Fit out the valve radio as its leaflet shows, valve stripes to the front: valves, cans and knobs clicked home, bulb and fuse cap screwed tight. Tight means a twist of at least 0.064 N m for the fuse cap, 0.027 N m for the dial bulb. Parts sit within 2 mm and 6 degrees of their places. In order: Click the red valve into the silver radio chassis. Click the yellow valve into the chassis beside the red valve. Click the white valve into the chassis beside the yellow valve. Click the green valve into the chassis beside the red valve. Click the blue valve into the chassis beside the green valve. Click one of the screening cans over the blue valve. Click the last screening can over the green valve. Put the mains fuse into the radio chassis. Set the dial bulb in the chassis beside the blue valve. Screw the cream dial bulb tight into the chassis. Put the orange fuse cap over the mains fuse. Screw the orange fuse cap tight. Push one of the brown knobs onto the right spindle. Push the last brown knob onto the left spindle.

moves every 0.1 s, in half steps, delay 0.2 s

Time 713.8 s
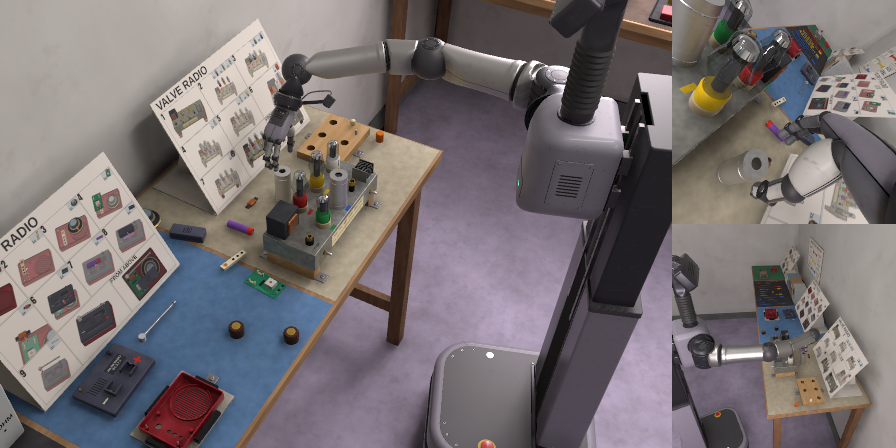C545 R473792591501600499452500412059t513503604i520575605m506576605r492534555e555741615

hold
hold
hold
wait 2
R502516496t500506500i500494500m500495500
R502534496e500526496
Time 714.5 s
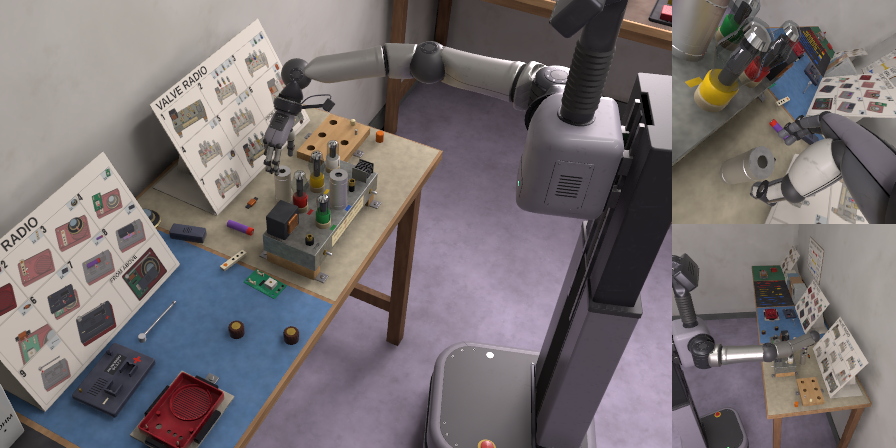C545 R473795591500600500453500412059t513503604i520575605m506576605r492534555e554742614

R502548496t500506500i500495500m500495500
R502550496t500505500i500495500m500495500
R502542498t500505500i500495500m500495500
R502530498i500495500m500495500
R502518498t500504500i500495500m500495500
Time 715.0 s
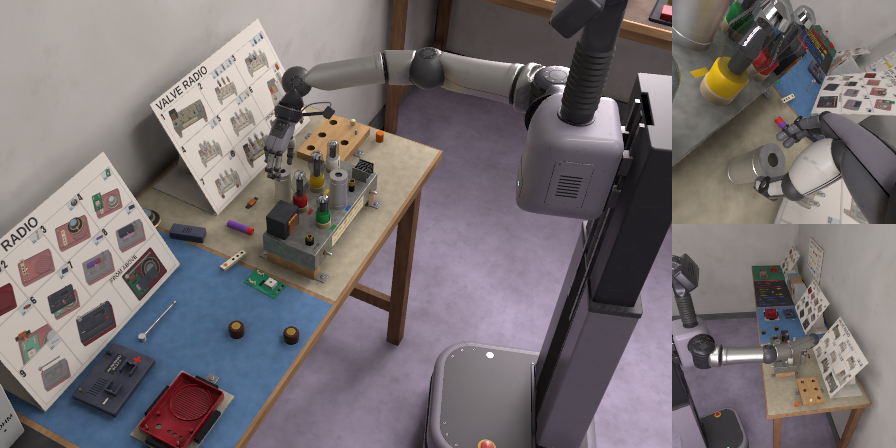C545 R473802591501600500453500412045t513511604i520568605m506569605r492534555e554746613

Rt500504500i500495500m500495500
Rt500504500i500495500m500495500
Rt500499500i499500500m500499500
Rt501511498i499495499m499495498r500500499
Rt502523494i499490497m499490496r500500497
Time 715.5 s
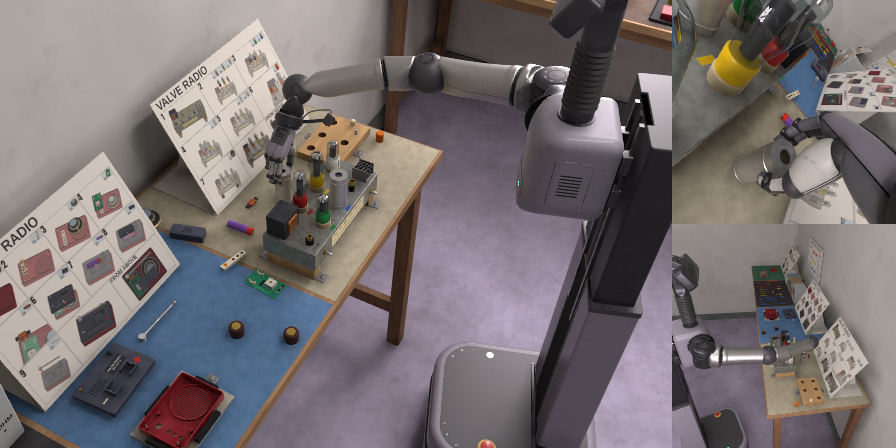C545 R473805591500600500453500412035t513515604i520562605m506563606r492534555e554748612

Rt503531490i499485496m499486495
R500496498
R500478498t502530490i498485496m500485495r500500498
R500452496500502500500r500500498
R500420496500512500500r500500498
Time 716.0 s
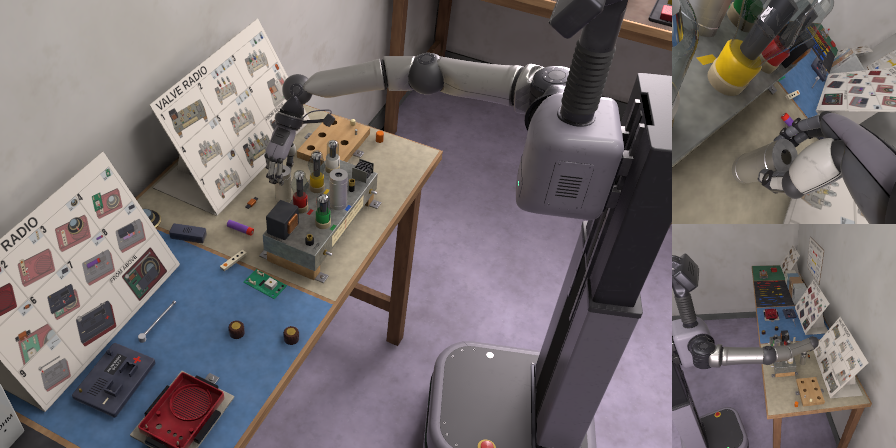C545 R473805591501600500453500412031t514517604i520561605m504562605r492534553e554748612

R502392498500524500500
R502372498500534500500r500500498
R504360498500542500500e531422546
R502354496500544500500
R503352494500546502500r500501498
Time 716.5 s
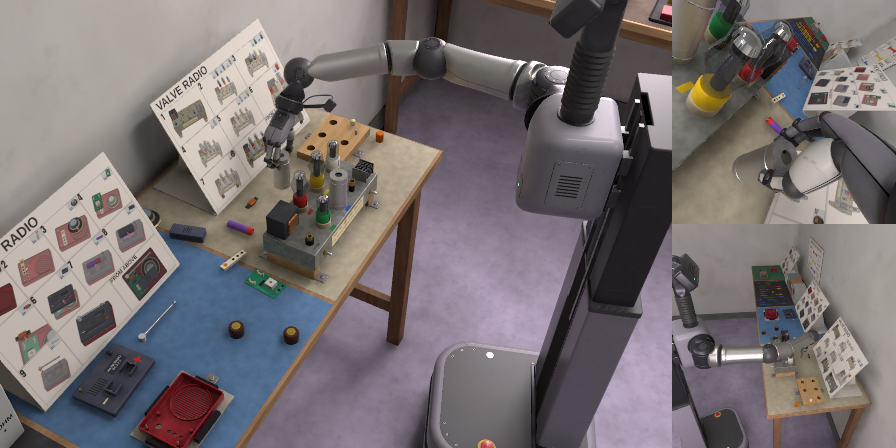C545 R473788591501600500443500418031t513517604i520560605m505562605r492534550e558736620

R510352485500548500500
R518360470500548500500
R533382444500548500500e535416508
R548410415500548500500t501530490r500501499e536420504
R564442391500548500500e533424496
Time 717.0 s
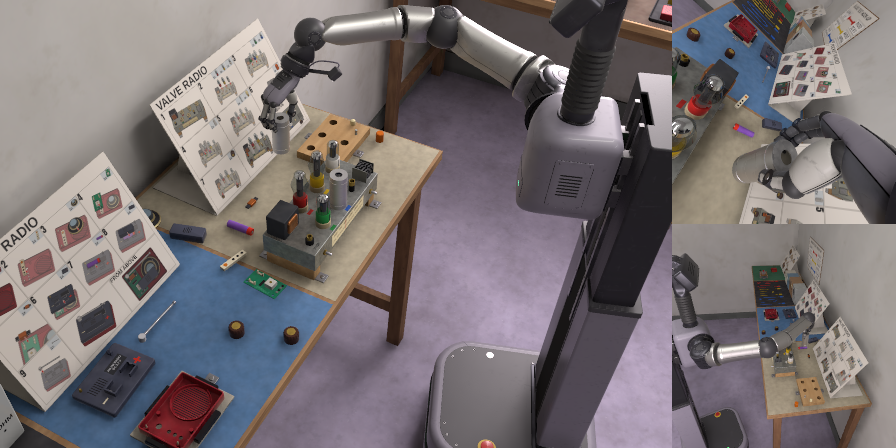C545 R474761589500600500421500439031t513517604i520560605m505562605r492535547e563720623

R569466377500548500500e528424483
R574484372498548500500e520426468
R574492372498548500500e512426453
R571502378498546500500e505432442
R566512385500544500500e498440433
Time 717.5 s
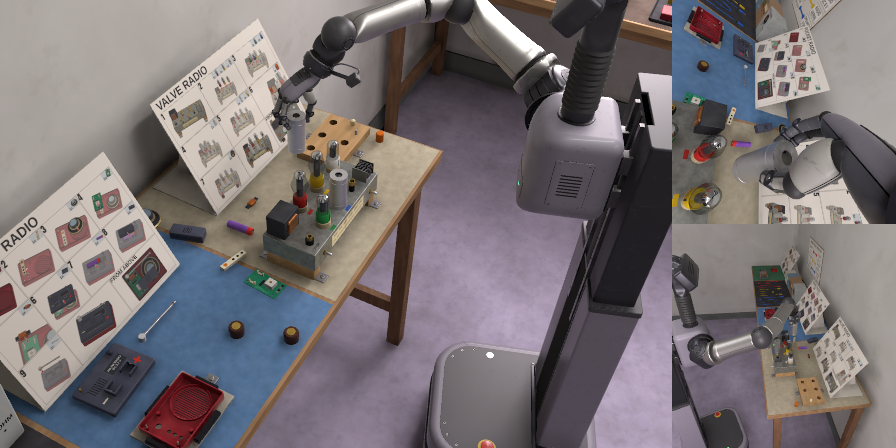C545 R484751571500600500407500464031t511517604i520560605m505562605r492536547e568708622

R553530410500538500500
R538544434500532500500
R523548462
R510542481498512500500
R505528493t504530490r500501500
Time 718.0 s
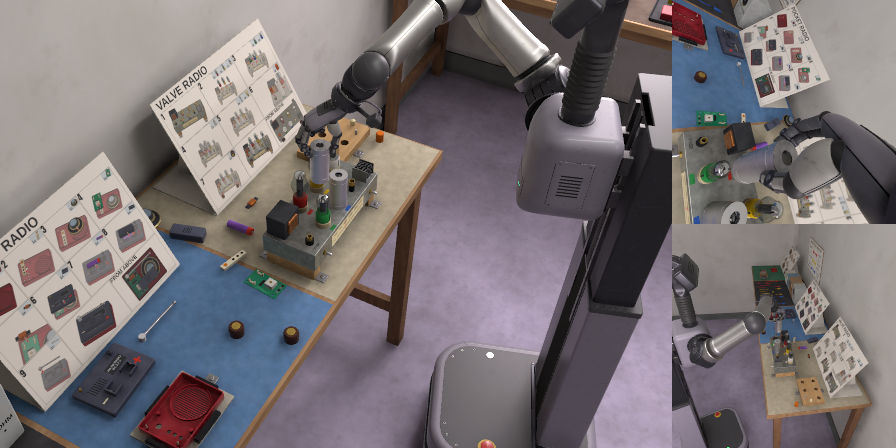C545 R497756550500600500400500492031t511517604i520560605m505562605r492536547e567697609

R502516496
hold
hold
hold
hold
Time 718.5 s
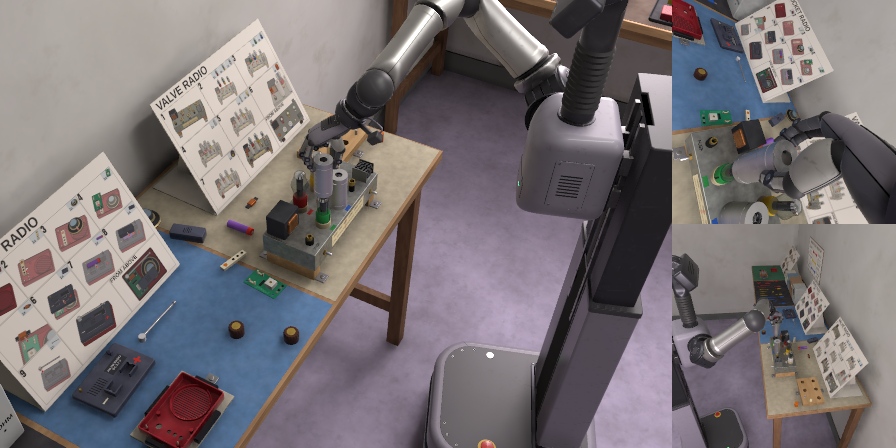C545 R497761549500600499400500496031t512517604i520560605m505562605r492537547e566697608

R500512498
R500538496
R500562496
R500574496
R502570498
R502560498
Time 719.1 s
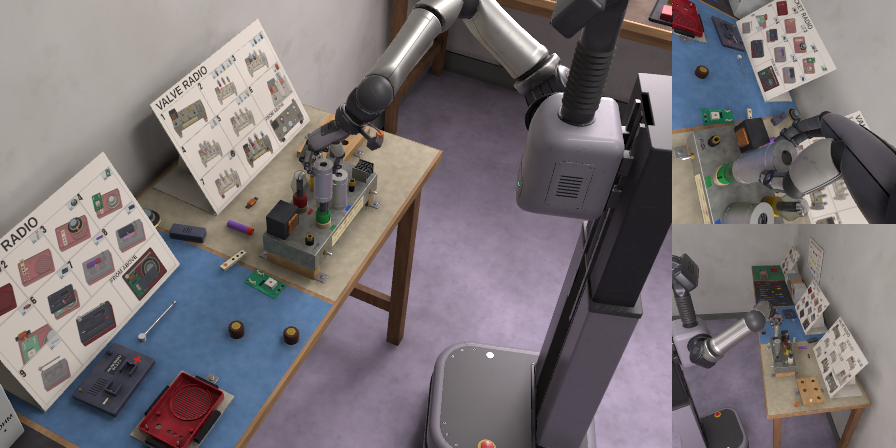C545 R497766549500600499400500496031t512517604i520560605m505562605r492537547e564699607

R502550498
R502544498
R502538498
R500534498
R502530498
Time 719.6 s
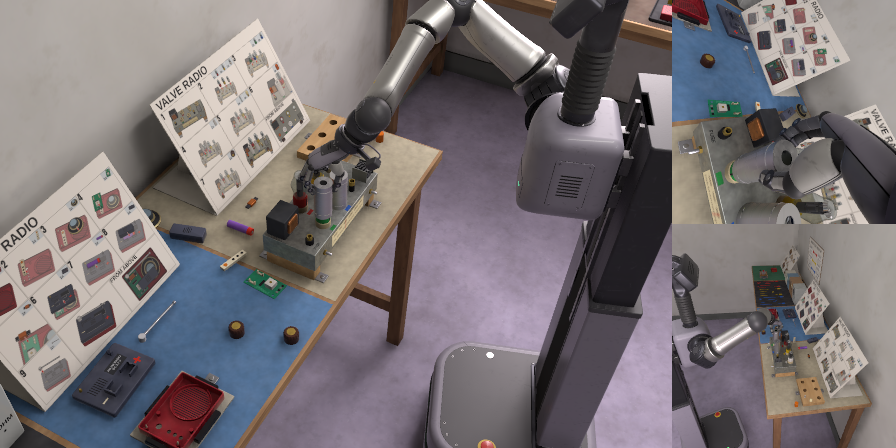C545 R497778548500600499400500496031t512517604i520560605m505562605r492537547e561702605

R500526498
R502520498
R502518498
R502518498
R502518498
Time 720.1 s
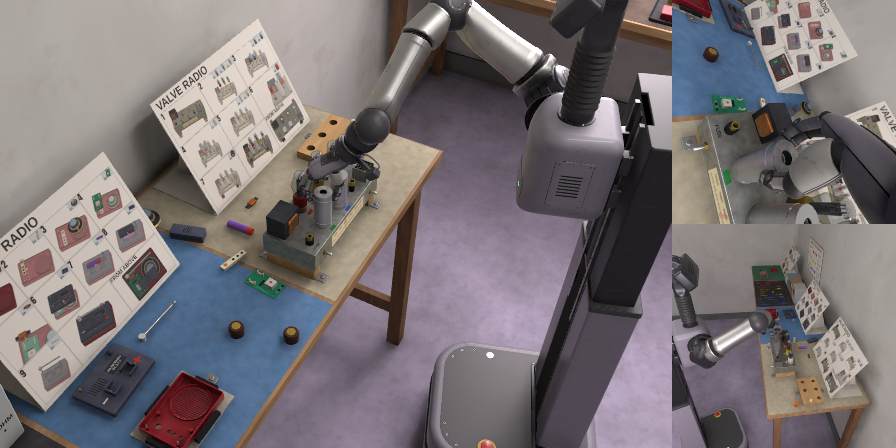C545 R497783548500600499400500496031t512517604i520560605m505562605r492537547e560704604

R502522498502500500500
R500524500
R500524500
R500526502
hold
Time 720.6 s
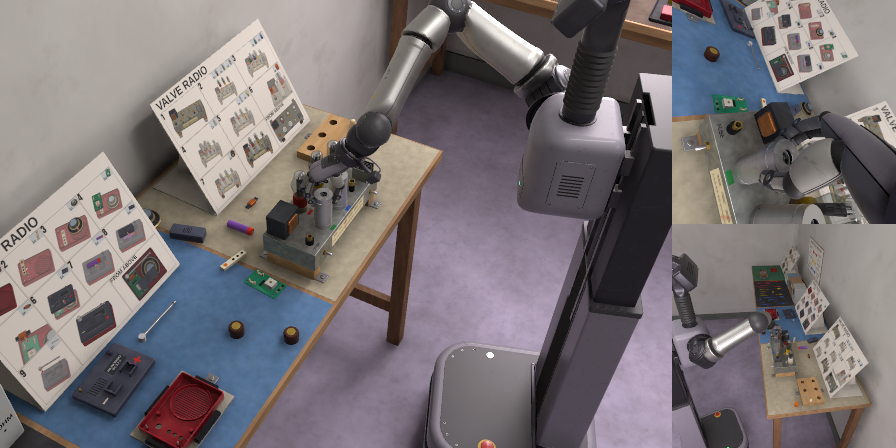C545 R497784548499600499400499496031t512517604i520560605m505562604r492537547e559704604

R502526500
hold
hold
hold
hold
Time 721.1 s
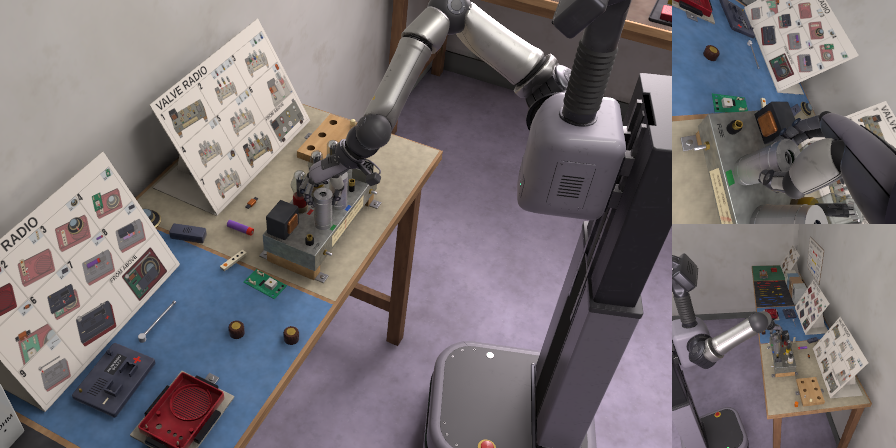C545 R497785548499600500400499496030t512517604i520559604m505561604r492537547e559705603

R498498500t501516497i499493499m500492499
R502496500t499500500i500500501m500499500
R502496502t500498500i500501500m500501500
R502494500t500498500i500503500m500503500
R504474500t500497500i500504500m500504500
R502452500t500492500i500508500m500508500r500499502
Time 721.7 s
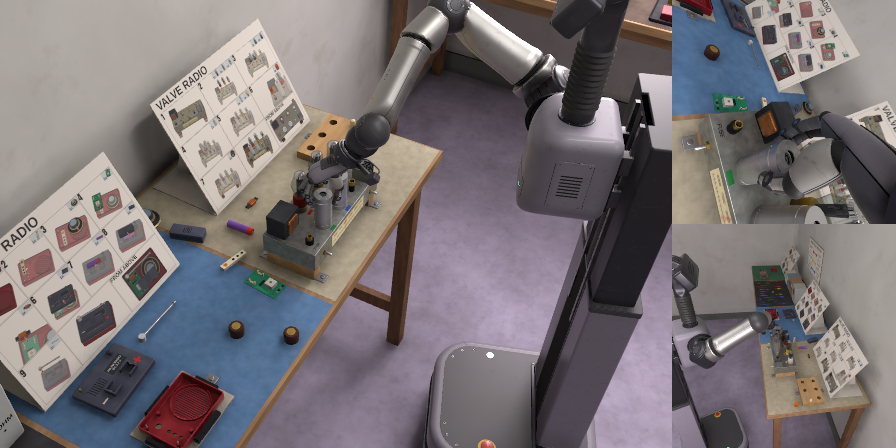C545 R497785548500600500400500496035t512515604i520561605m504563605r492537547e559704603

R502434500t500489500i500514500m500511500r500499504
R502432498i500510500m501508500r500499504
R502448498r500499505
Rr500499504
Rr500499504
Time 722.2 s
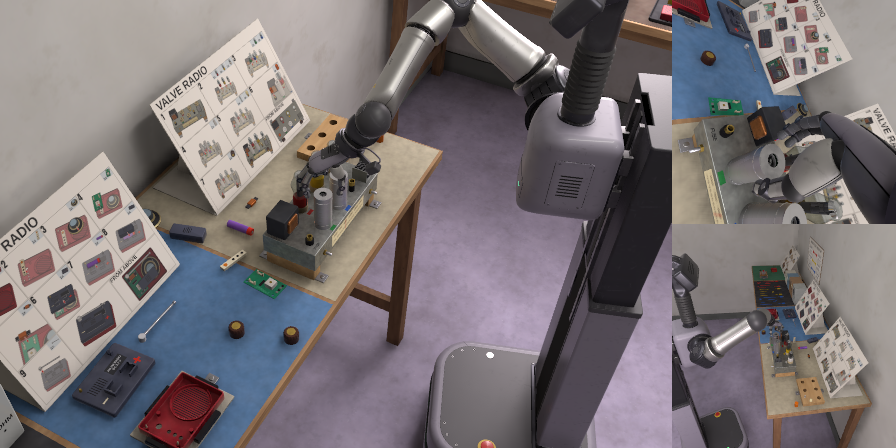C545 R497777549500600500400500496056t512505604i520574605m505574605r492535550e562700604

hold
R500498498t500501500
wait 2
Rt500499501i499503501m500496500
Rt500494501i497507501m499480492
Rt500489500i494511500m499467477
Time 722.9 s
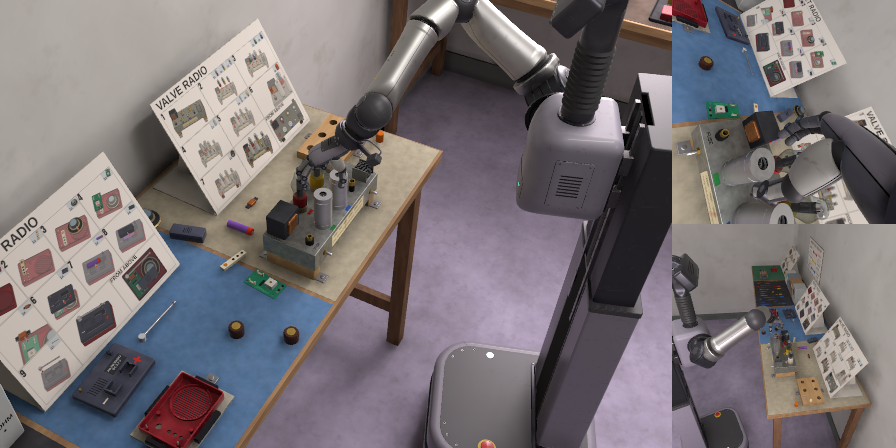C545 R497773548500600500400500496058t512504604i520575605m505575605r492534555e563699605

Rt500489498i494510498m500469465
Rt501492498i496507498m501482471
hold
Rm500498494
Rt500499500m500499495
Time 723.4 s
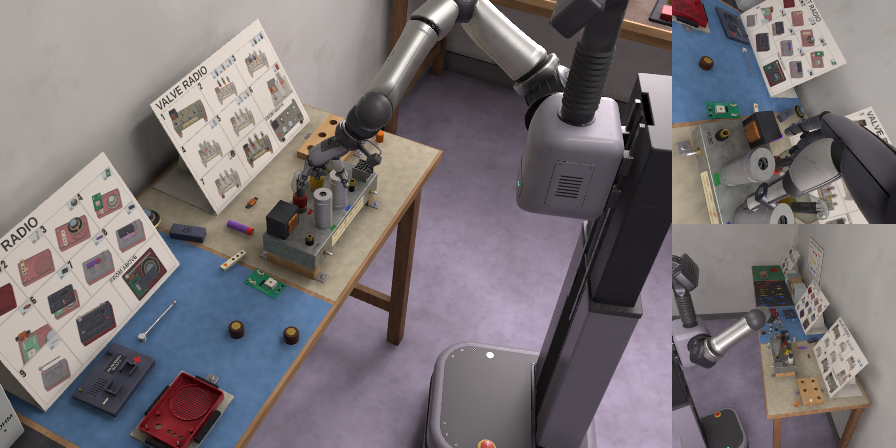C545 R497773548500600500400500496059t512491604i513588604m505538572r492534555e563699605

R502496498t500508501i500496501m500500496
R502478502500502500500t500512501i500488501e505498509
R503458510500504500500t500513501i500489501
R508444537500506500500i500487500
R516444568500506500500t500506500i500487500
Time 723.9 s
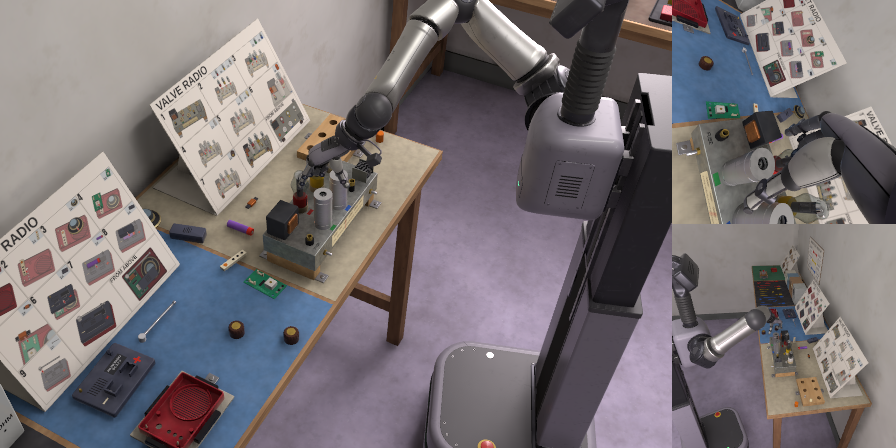C545 R497773548500600500400500496053t513495604i513584605m505536563r492534555e564699605

R522466601500508500500i500487500
R527494624500508500500t499502498i499487500e562508590
R530516635500508500500t499508499i499488500e563522596
R530528639500508500500t500511500i500495500e565532596
R530532639500510500500t500511500i500495500e568536591
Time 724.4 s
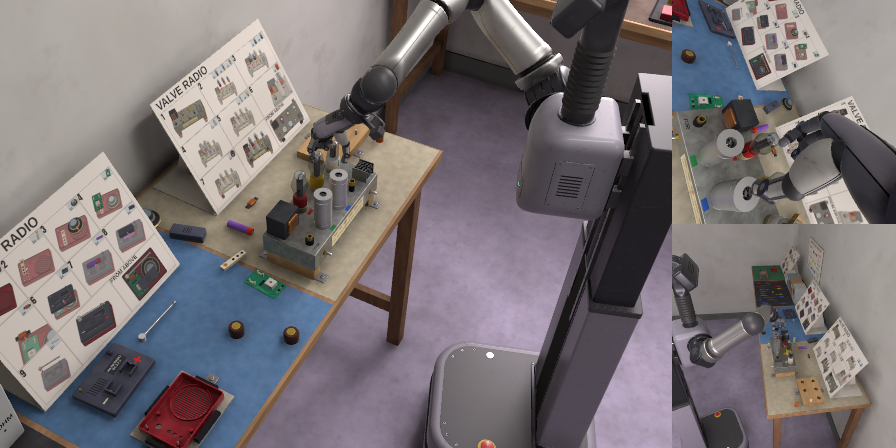C545 R500765562500600500400500500032t513506605i513564605m505536563r492534555e572696615

R532534639500510500500t500511500e572542585
R532534639502510498500t500501500e575546580
R531536641502508498500t501510498i502487497m500500498r500500499
R529536641502508498500t500504500i500499500m500501500r500500501
R529536641500510500500
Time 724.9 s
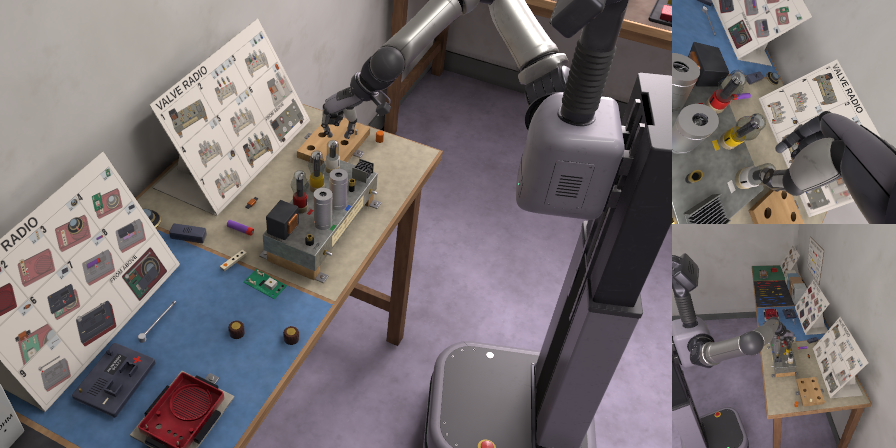C545 R505771589500600499400500506014t513519604i513556605m505536563r492534555e585703633

R530534639500510500500t500504499i500498499m501500500r500499500
R530536639500510500500t500501500i500502500
R530536639502510500500e574572541
R530538639502508500500
R528550632502510498500t500499501m499500501r500501501
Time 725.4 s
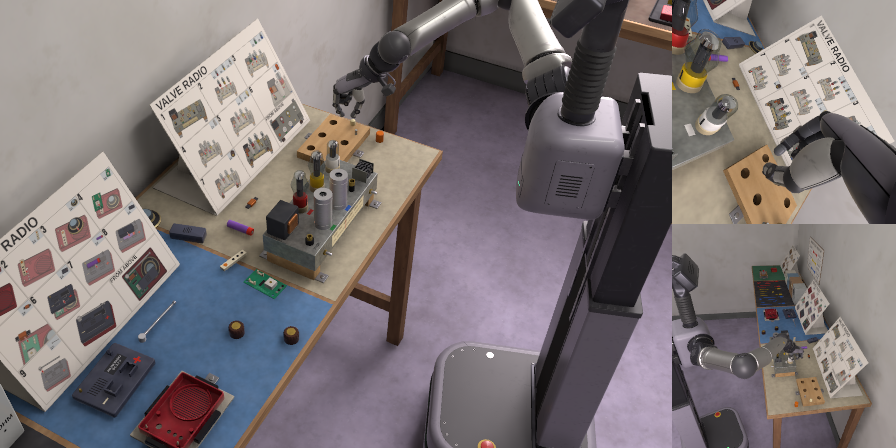C545 R511778619500600499401500513006t513525604i513551604m506537562r492533555e603717646

R527566624502510498500
R521586597
R516600570500508500500
R509602541500508500500
R506592521
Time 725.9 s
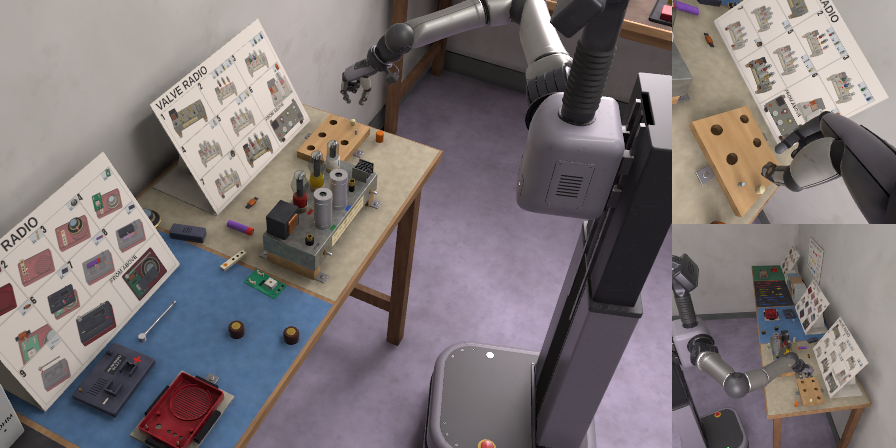C545 R515788642500600500402500518009t513524605i513554605m505536563r492534556e610726650

R503574506
R502554498502502500500
R502532498
R500516498
hold
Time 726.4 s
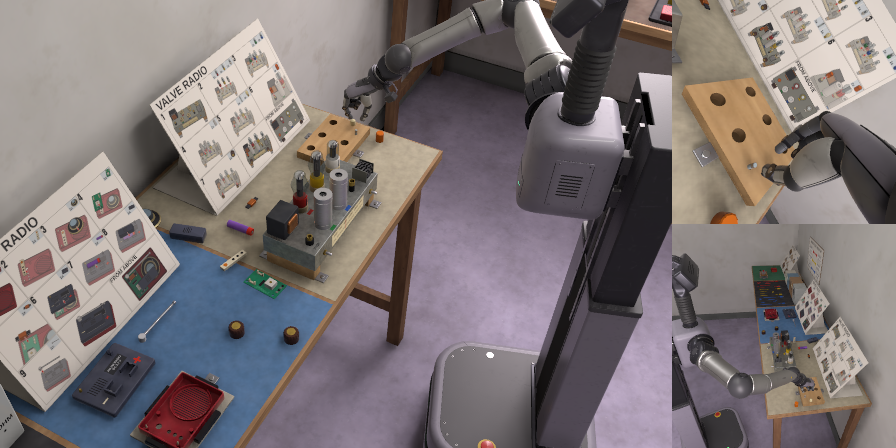C545 R516805647500600500402500522009t513524605i513554605m505537563r492534556e606728650

hold
hold
R500512498
R502526496
R502536498
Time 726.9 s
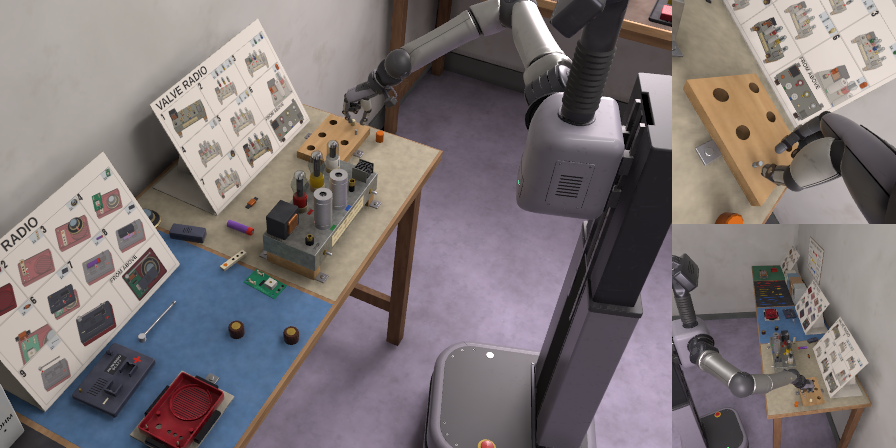C545 R516807647500600500402500522009t513524605i513554605m505537563r492534556e605728650

R500536496
R500532498
R500524498
hold
R500506498
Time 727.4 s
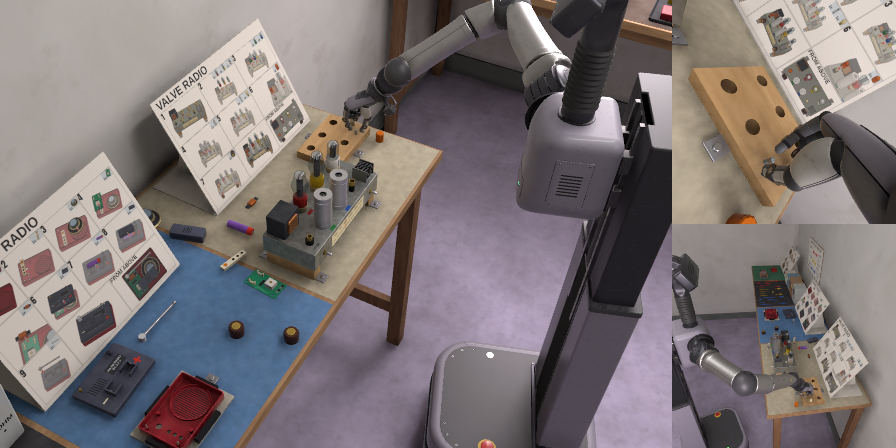C545 R516814647500600500402500522009t513524605i513554605m505537563r492534556e602729649

hold
hold
hold
Rt500506500i500498501
Ri500497501
Rt500507499i500496500
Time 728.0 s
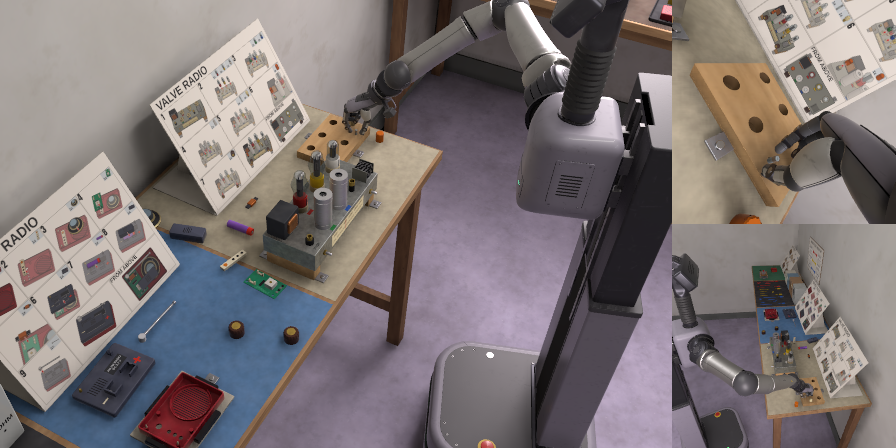C545 R516815647500600500402500522008t513525605i513554605m505537563r492534556e601729649

Rt500506500i501493500
Rt500505500i501493500
Rt500504500i501494500
Rt500503499i500496499
Rm500500499r500500499
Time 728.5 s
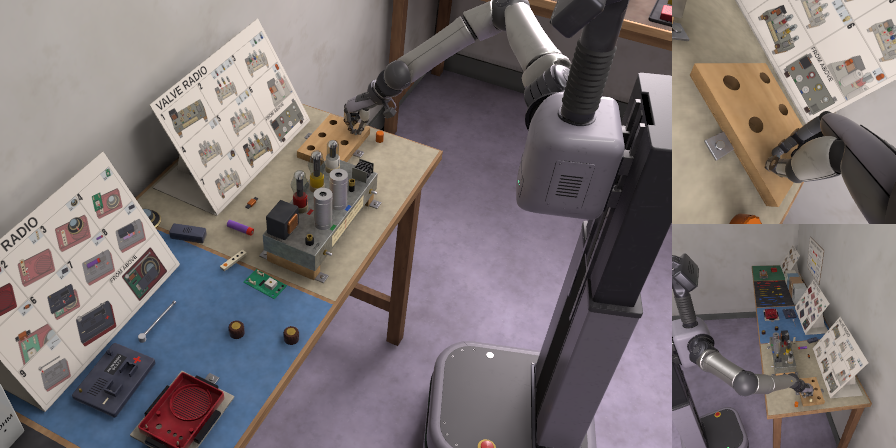C545 R516815647500600500402500522000t513532605i514548607m505537563r492534556e601729649

Rm500500498r500500498
hold
Rm500500498
hold
hold
R500496498
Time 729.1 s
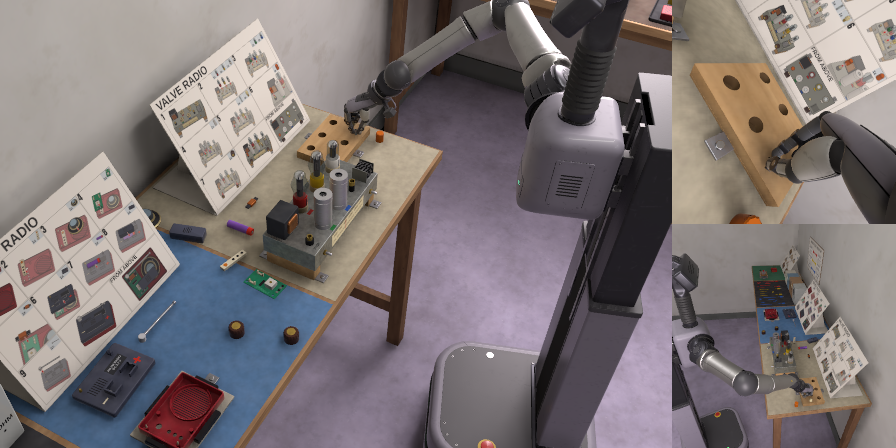C545 R516815647500600500402500522000t513532605i513547606m505537560r492534554e601729649

R500488498
R500470498
R500448498
R500416498
R500392498500502500500e552496506
R500370496e554502506
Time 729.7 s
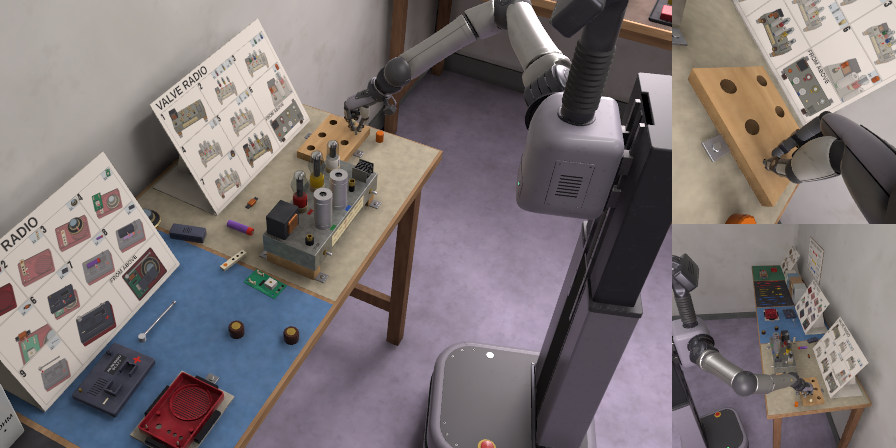C545 R516810647500600500403500522000t513532605i513547606m505537560r492534554e605728649

R501360492
R497356477500502500500
R491362457
R483386425
R476412398500502500500
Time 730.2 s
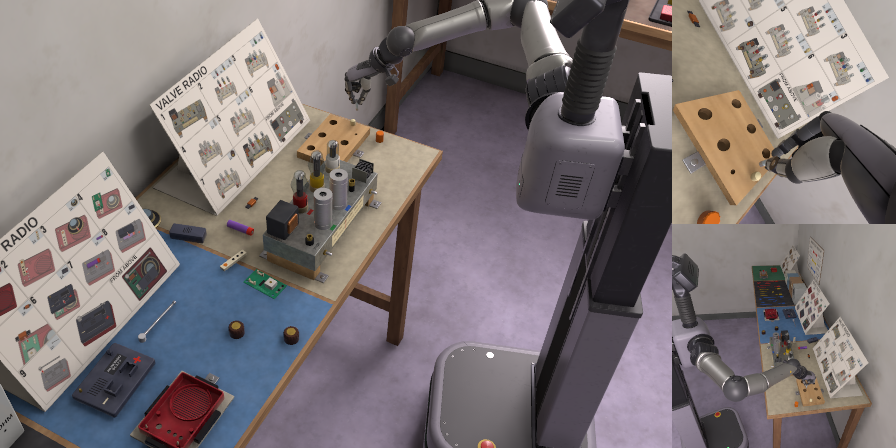C545 R516786646500600500403499523000t513532605i513547606m505537560r492534554e612727650

R471440376
R468458361500502500500
R467472355e423424456
R467478353498502500500e416430448
R465480353498502500500e412436441
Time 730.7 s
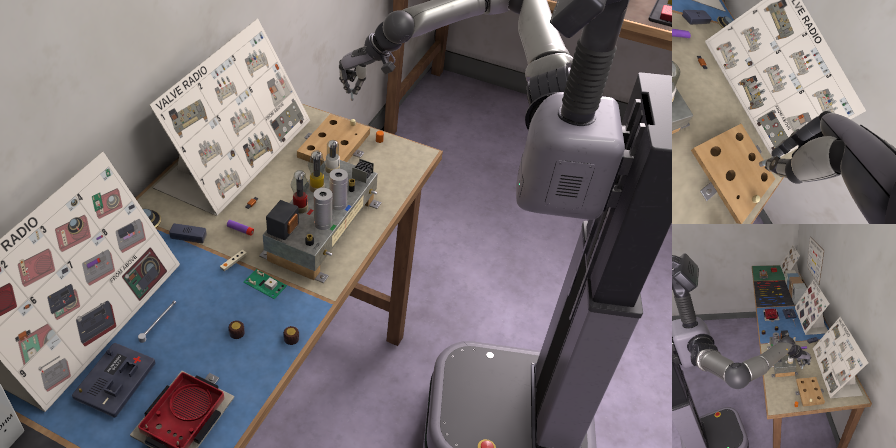C545 R511771626500600500403499525000t513532605i513547606m505537560r492534554e603712645

R466480351e412438431
R466480351500502500500e411444423
R466480351500502500500e414450415
R466480351e416458409
R468480351500502500500e421464404
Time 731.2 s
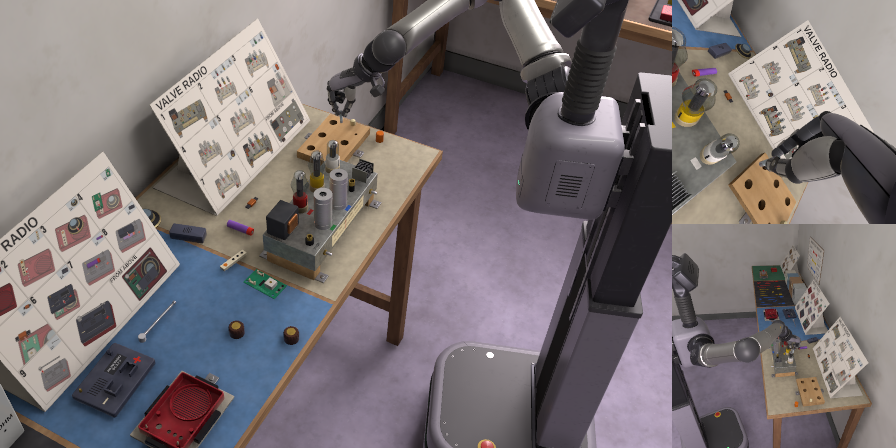C545 R505767601500600500403500526000t513532605i513547606m505537560r492534554e589702635

R468480351e423470400
R468480351498502500500e428478395
R468478351e433484391
R468480351498502500500e439494388
R468482351500502502500e441502384
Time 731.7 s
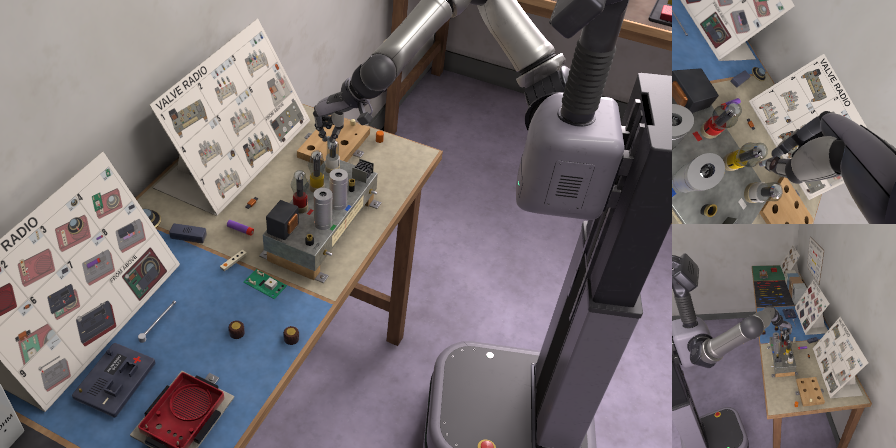C545 R498763570500600500404500528000t513532605i513547606m505537560r492534554e571695612

R467492355e446512383
R470520365500502502500e447524387
R474554384e450538397
R484588417500502500500e455546420
R490608450e460550445
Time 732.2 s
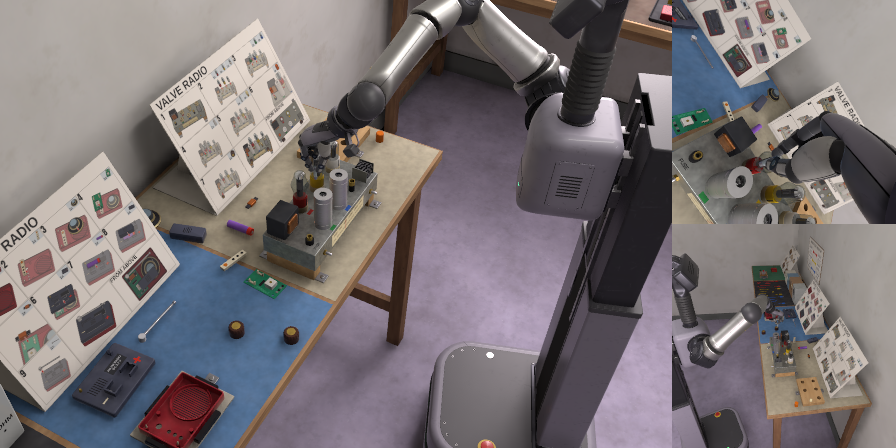C545 R492762543500600500404500529000t513532605i513547606m505537560r492534554e560697590

R497608477500502502500e468546466
R501598492
R502576496
R502556498
R502534498
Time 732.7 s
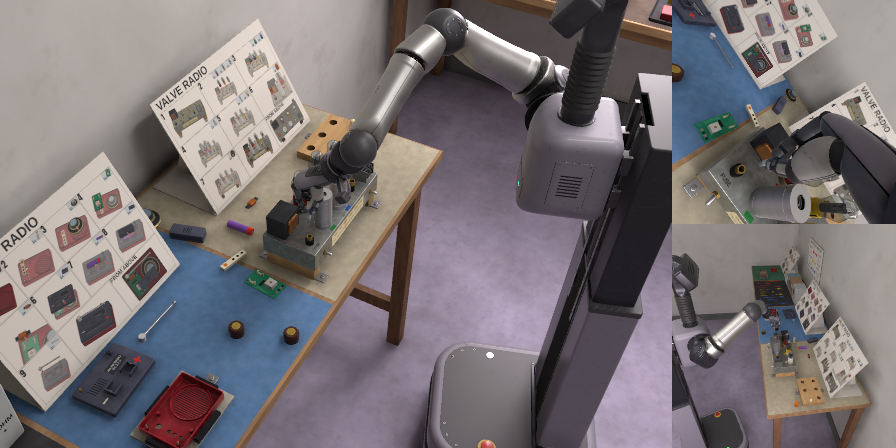C545 R490781535500600500405500531000t513532605i513547606m505537560r492534554e554706582

hold
hold
hold
hold
R502500500
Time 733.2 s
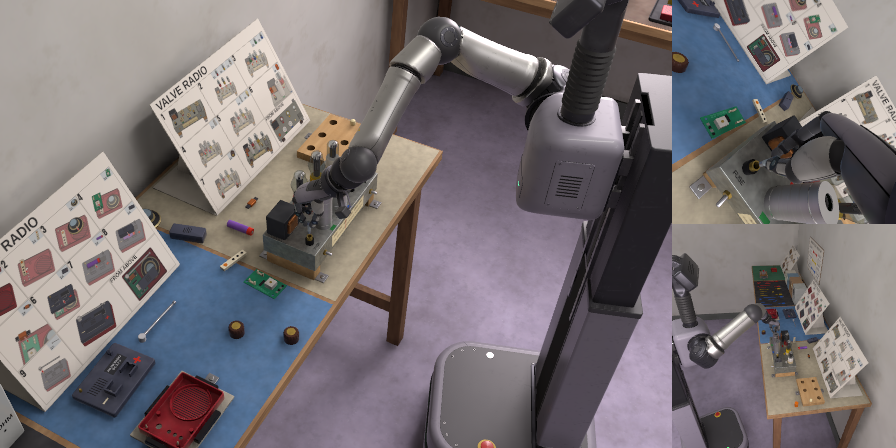C545 R490787534500600500405500531000t513532605i513547606m505537560r492534554e553707581

R500502500
R500508500
R500512500
R502518498
R502518498
R502520498
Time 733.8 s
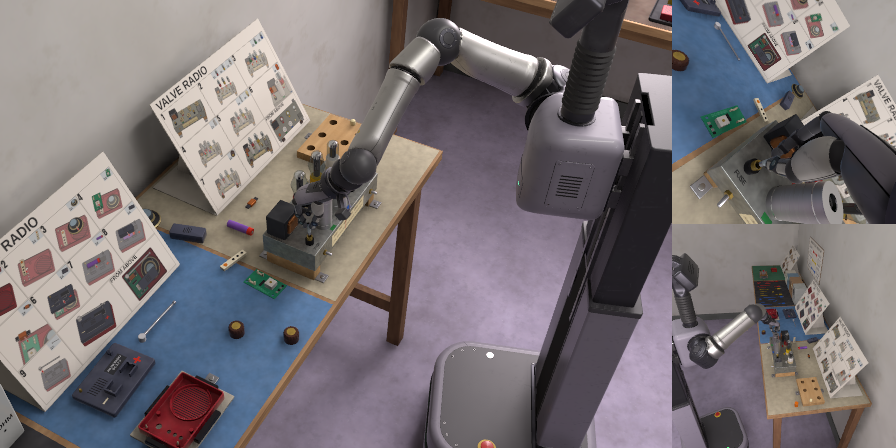C545 R490789534500600500405500530000t513532605i513547606m505537560r492534554e553708580

R502520498
R504520498
R504520498
hold
hold
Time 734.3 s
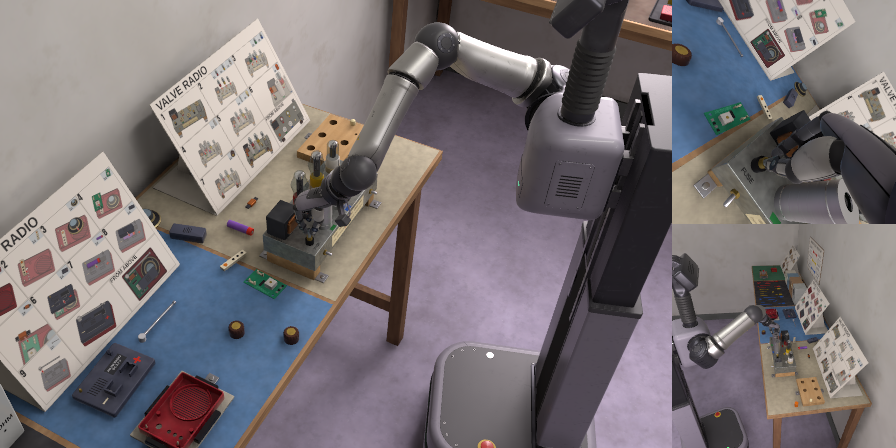C545 R490793534500600500405500531000t513532605i513547606m505537560r492534554e552710580

hold
hold
Rt500502499i500498499
Rt500501500i500499500
Rt500499500i500501500
Rt500498500i500502500
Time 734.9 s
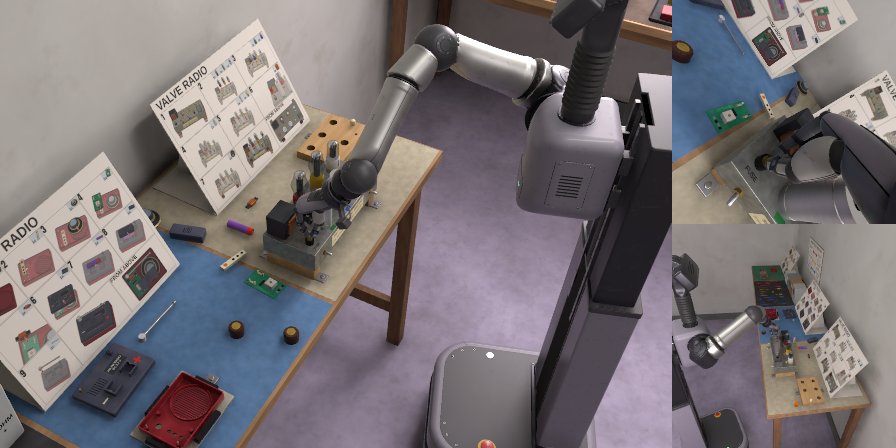C545 R490794534500600500405500531000t513532605i513547606m505537560r492534554e552710579

Rt500496500i500503500
Rt500495500i499505500
Rt500489500i499511500m500500501r500500501
Ri499510499m500500502
Ri500507499
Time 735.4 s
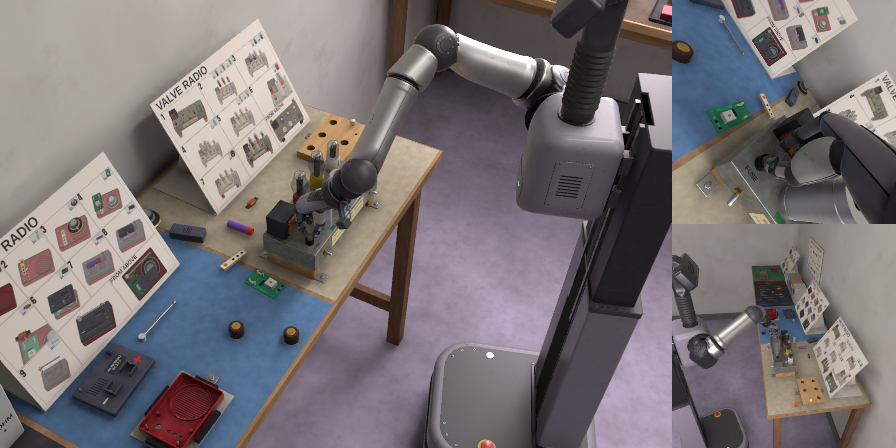C545 R490794534500600500405500531004t512527605i513551606m505537560r492534554e552710579

hold
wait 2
R502496500
R502478500
R502452500e508482513
R502418500500506500500e516468518
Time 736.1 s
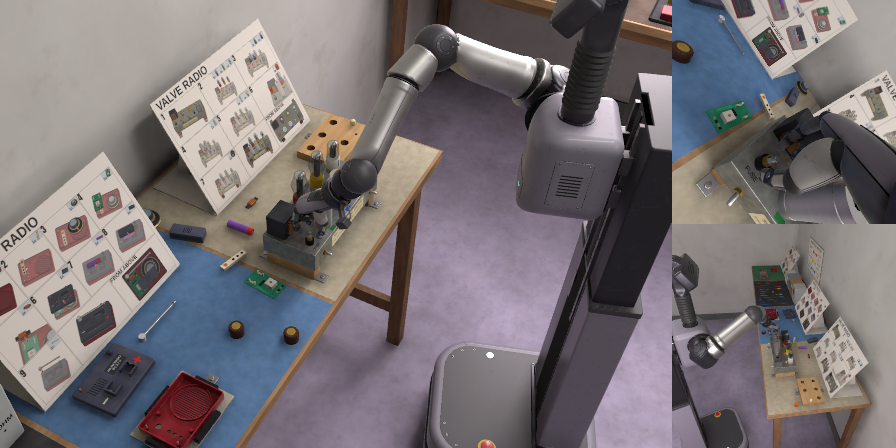C545 R491794534500600500405500531017t512519605i513560605m505537562r492534555e552710579

R502392504500510500500
R505378525500514500500
R512380550500516500500
R520406585500518498500
R527438614500518498500e544456586
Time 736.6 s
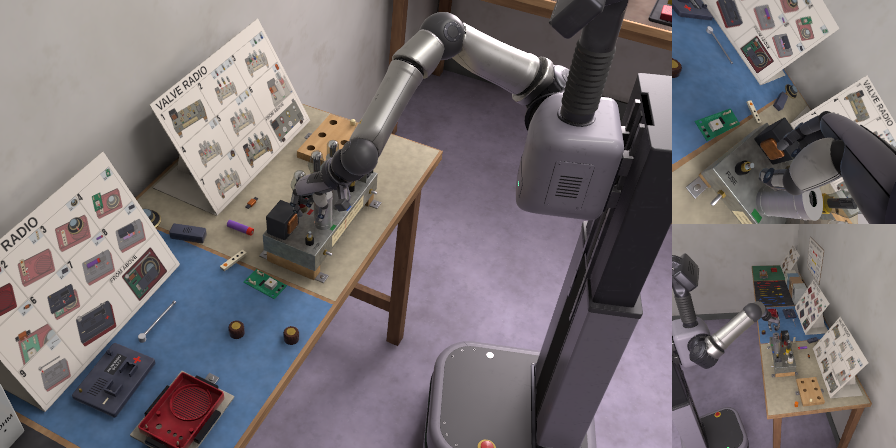C545 R491777536499600500406499535017t512519605i513560605m505537562r492534555e557701584

R530470635500518498500e545470598
R531490643500518500500e546480602
R533500645500518500500e551486599
R533504645500518500500e553492597
R533504645500518500500e555496593
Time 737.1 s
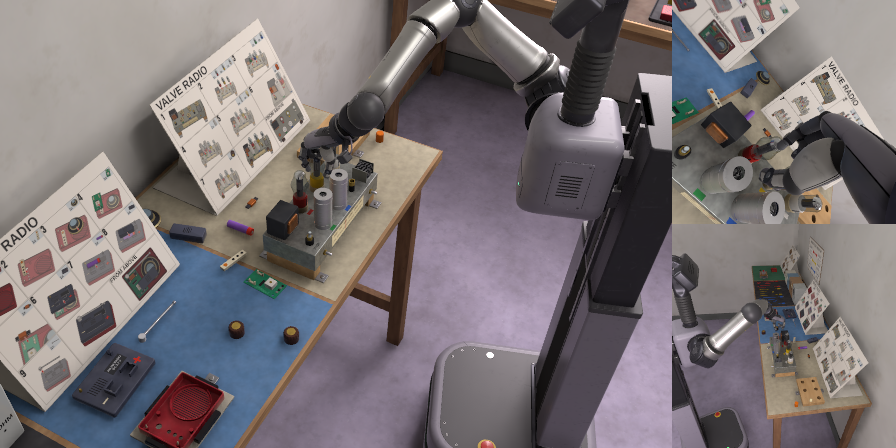C545 R495768559500600500411500546017t512519605i513560605m505537562r492534555e565695602

R533504647500518500500e560502590
R533506647500518498500e562506586
R533506647500520498500e565512582
R533504645502520498500e565518580
R533504645502520500500
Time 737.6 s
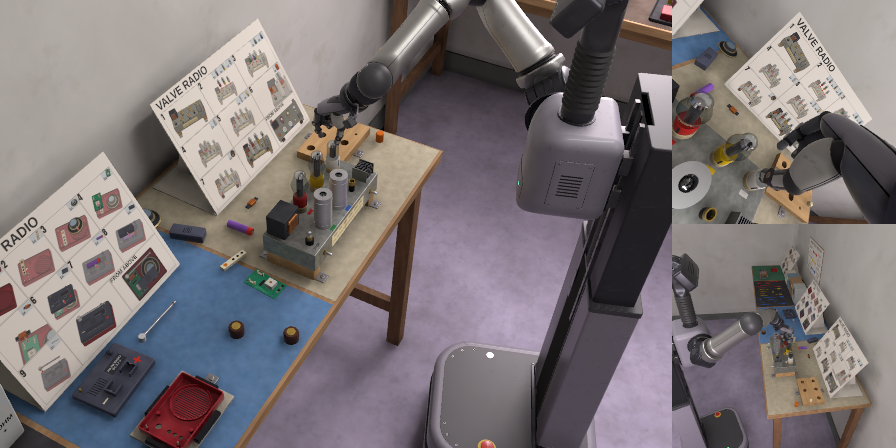C545 R500768584500600499417500555017t512519605i513560605m505537562r492534555e574694616

R533504645502518500500
R531506645500518500500
R531506645500518500500e567534560
R531506645500518500500e564538556
R531504647502518500500e562542552
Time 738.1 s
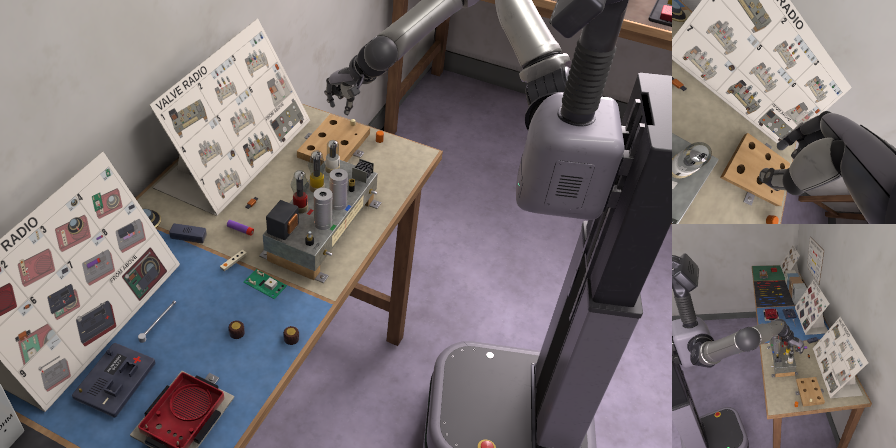C545 R506770616500600499425500566017t512519605i513560605m505537562r492534555e590700633

R533508645502518498500e557542545
R531522641502518498500e548544540
R531542631500518498500e534546534
R524576606500518500500e511544526
R517604575502518500500e488542517
